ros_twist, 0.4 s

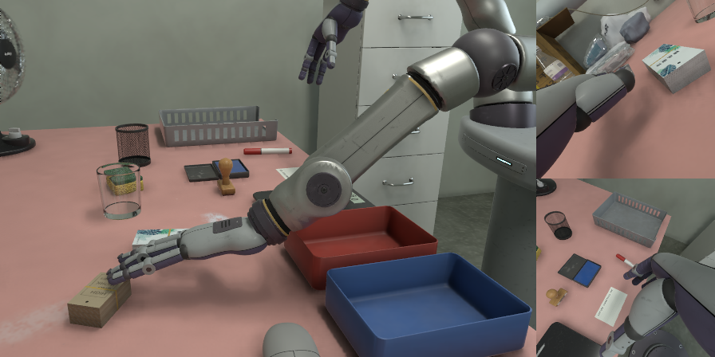R 530 -48 256, 25 40 -88, 27 -91 -33, 106, tips 16 -12 136, 28 115 137, 5 116 138, -18 116 134. L 781 432 -14, 30 0 -95, -95 -3 -30, 45, tips 63 -101 76, 33 -159 105, 5 -166 115, -22 -162 104. Camera 714 1030 373, -7 -94 -33, -100 7 1

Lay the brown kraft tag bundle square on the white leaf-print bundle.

right_twist: {linear: {x: 0.000, y: 0.000, z: 0.000}, angular: {x: 0.00, y: 0.00, z: 0.00}}
right_gripper: {position: 0.106}
right_thumb: {thumb_x: 0.000, thumb_y: 0.000, thumb_z: 0.000}
right_index: {index_x: 0.000, index_y: 0.000, index_z: 0.000}
right_middle: {middle_x: 0.000, middle_y: 0.000, middle_z: 0.000}
right_ring: {ring_x: 0.000, ring_y: 0.000, ring_z: 0.000}
left_twist: {linear: {x: -0.051, y: 0.006, z: 0.010}, angular: {x: 0.00, y: 0.11, z: -0.03}}
left_gripper: {position: 0.030}
left_thumb: {thumb_x: 0.005, thumb_y: 0.000, thumb_z: 0.003}
left_index: {index_x: 0.000, index_y: 0.000, index_z: 0.000}
left_middle: {middle_x: 0.000, middle_y: 0.000, middle_z: 0.000}
left_ring: {ring_x: 0.000, ring_y: 0.000, ring_z: 0.000}
